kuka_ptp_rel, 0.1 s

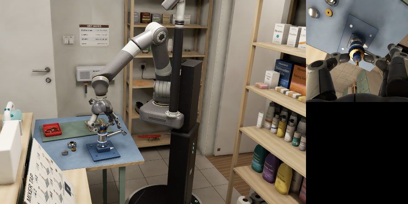R joints -98 23 -41 118 4 56 141, 264 400 143, -1 -3 -100, -35 -94 3, 35, tips 0 -31 158, 30 96 176, 0 27 161, -30 95 176. Torso joints 773. Base. Camera -562 1661 834, 37 -87 -33, -91 -40 5

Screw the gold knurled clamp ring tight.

PTP_REL {A1 -0.01, A2 0.12, A3 -0.04, A4 -0.02, A5 0.19, A6 -0.06, A7 0.28}
GRIP(20.3)
SET_thumb({thumb_x 0.0, thumb_y -4.3, thumb_z 2.1})
SET_middle({middle_x 0.0, middle_y 7.0, middle_z 4.0})
